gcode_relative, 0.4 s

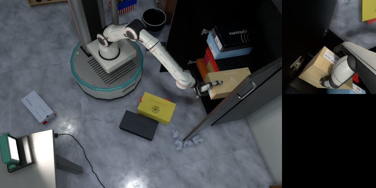R 821 352 550, 44 90 0, 1 -1 -100, 83, tips 21 12 177, 30 116 178, 5 116 178, -17 116 173, -38 127 155. Base. Camera 959 -486 1747, -31 30 -90, 63 78 5

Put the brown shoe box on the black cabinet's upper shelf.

G91 G1 X30.6 Y35.1 Z-3.9 A0.0 B0.0 C0.0 S67.4
